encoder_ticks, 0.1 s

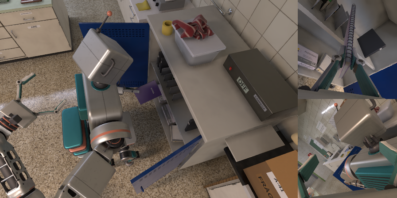R joints 83 135 70 109 -41 83 -108, -89 -84 1181, 77 63 4, 55 -64 -53, 144. L joints -3 63 -71 124 -78 -71 0, 349 238 511, 93 -36 -10, -22 -75 63, 12. Torso joints 199. Camera 159 -598 1792, 17 49 -86, 96 -29 3
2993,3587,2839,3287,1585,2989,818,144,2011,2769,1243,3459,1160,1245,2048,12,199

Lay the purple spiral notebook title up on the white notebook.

2993,3587,2839,3287,1584,2989,817,144,2058,2779,1202,3356,1070,1324,2249,1,199
